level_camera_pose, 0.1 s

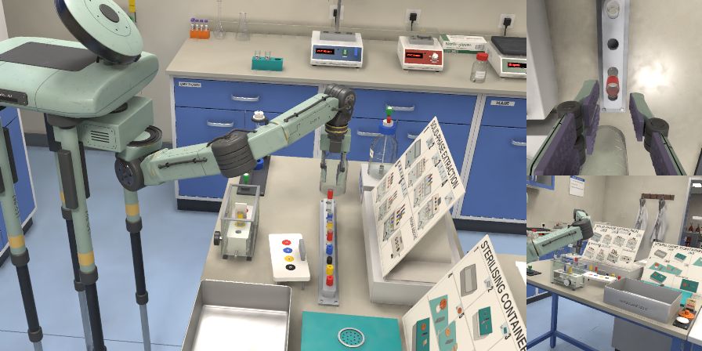R 226 876 1563, 0 100 0, -100 0 9, 30. Base. Camera 1026, 1 49 87, 100 -3 0
R557719641500600500400500509030 B500500500

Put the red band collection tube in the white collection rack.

R557720641500600500400500509030
